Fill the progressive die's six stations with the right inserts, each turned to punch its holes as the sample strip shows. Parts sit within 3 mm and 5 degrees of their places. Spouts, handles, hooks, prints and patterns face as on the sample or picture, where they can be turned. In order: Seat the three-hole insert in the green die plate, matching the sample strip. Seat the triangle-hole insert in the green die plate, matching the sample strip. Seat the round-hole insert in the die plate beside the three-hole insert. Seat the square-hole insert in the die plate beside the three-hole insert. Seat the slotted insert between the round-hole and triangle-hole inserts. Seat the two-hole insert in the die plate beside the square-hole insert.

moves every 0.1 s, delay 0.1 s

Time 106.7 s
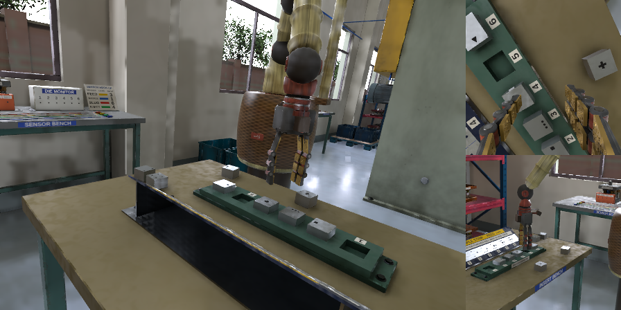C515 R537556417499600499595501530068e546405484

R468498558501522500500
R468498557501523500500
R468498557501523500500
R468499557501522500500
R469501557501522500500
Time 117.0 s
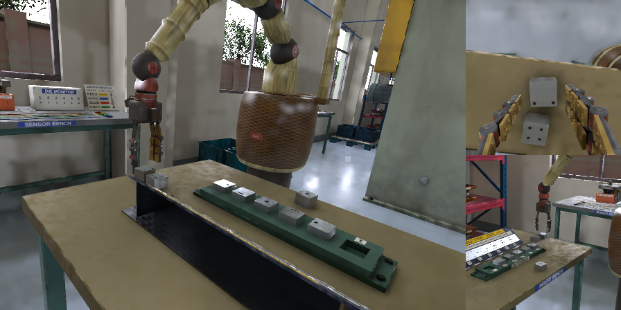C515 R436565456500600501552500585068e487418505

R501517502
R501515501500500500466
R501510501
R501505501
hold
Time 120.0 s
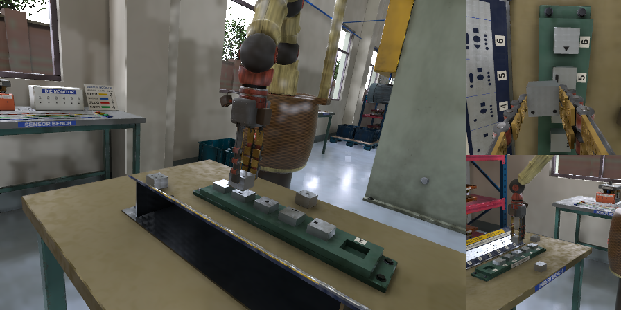C515 R513553405499600501561500579046e534411481

R550496471
R550497472500502500500
R550497472
R550497472499501500500
R550498472499501499500
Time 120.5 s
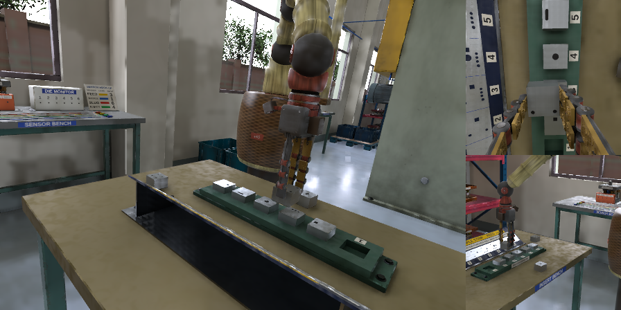C515 R538553389499600501564500577046e548419473

R550500473499502499500
R548502473
R544508475499501500500
R538513479499501500500
R526516487
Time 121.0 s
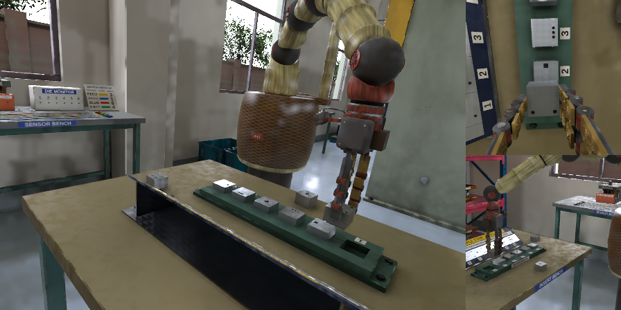C515 R561554375500600501565500576046e560434466

R513514494
R503507500
hold
hold
hold
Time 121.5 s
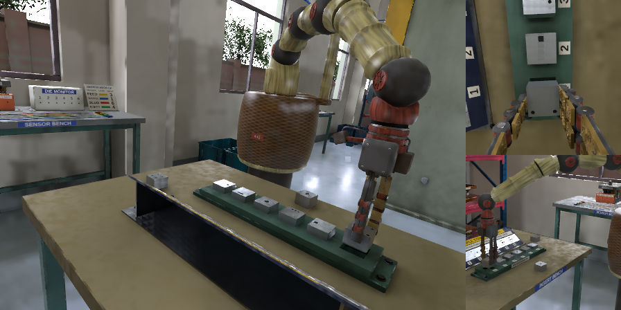C515 R570562369500600500566500575046e564444464

hold
hold
hold
R499495503
hold
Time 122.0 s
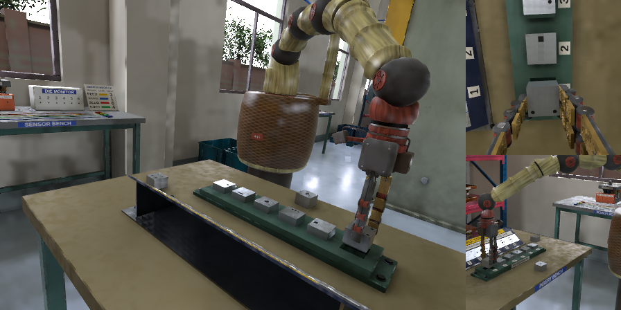C515 R570562369500600500566500575046e564444464

R499495503
hold
hold
R499501502
R499505503500500499500
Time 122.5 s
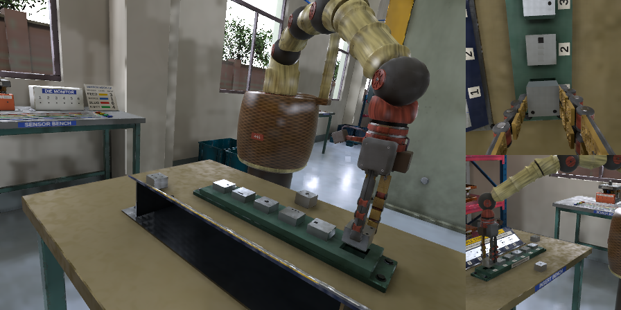C515 R570562369500600500566500575046e564444464

R499508503
R499505502
R499504502
R500504503
R500506503
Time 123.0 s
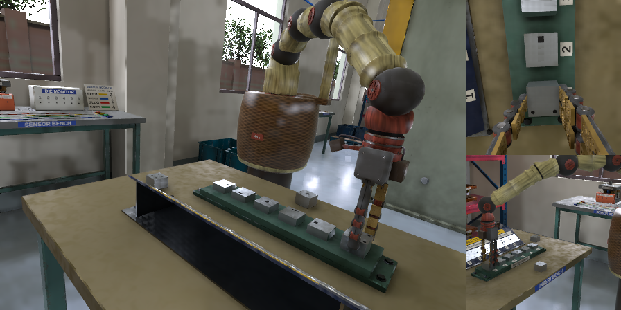C515 R569567369501600500566499575046e564447463

R499506502
R499502502
hold
hold
R500500502500500500512
hold
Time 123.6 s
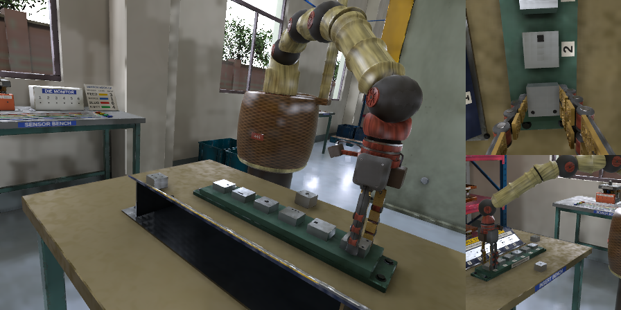C515 R569569369501600500566500575046e564450463

hold
hold
hold
hold
R499496503
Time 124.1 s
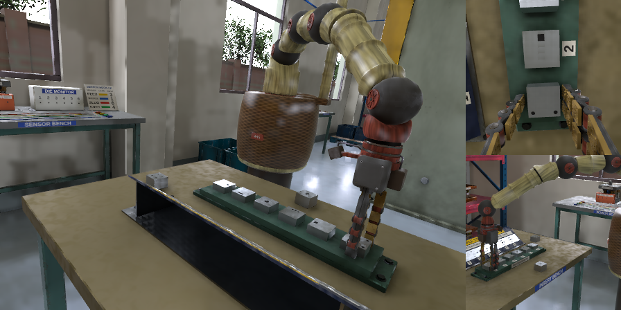C515 R570570369501600500566499575058e564451463

hold
R499493503500500500510
R500485503
R500472502
R500460502
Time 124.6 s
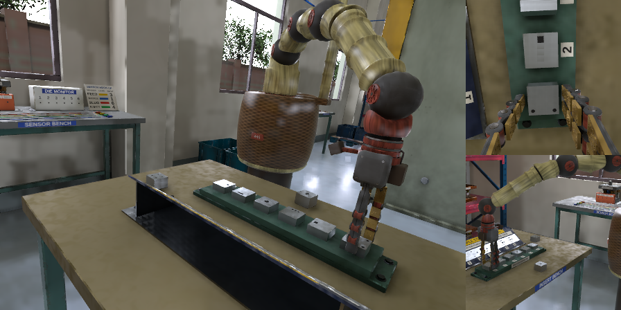C515 R569567369501600500566499575058e564449463

R500454502
R500455502
R500462502
R499473502
R499484502
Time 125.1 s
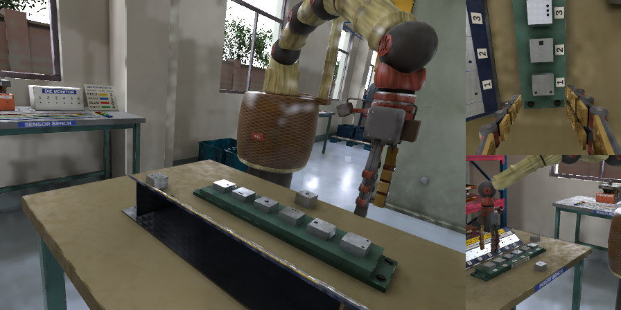C515 R570547369501600500566500575068e564434466

hold
hold
hold
hold
hold
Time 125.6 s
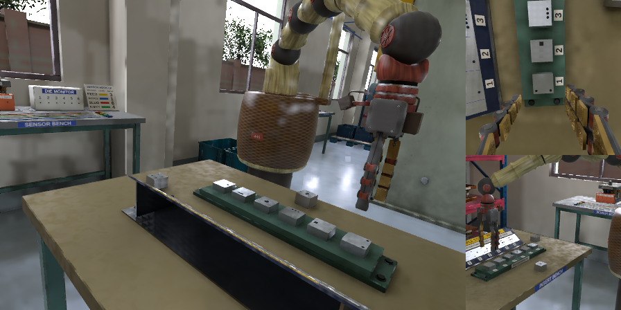C515 R569545369500600500566499575068e564432466

hold
hold
hold
hold
hold
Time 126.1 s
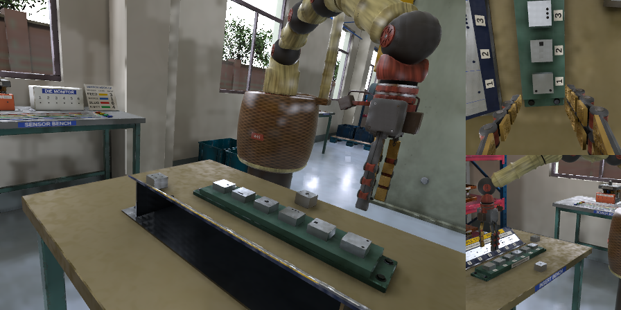C515 R569545369500600500566499575068e564432466

done
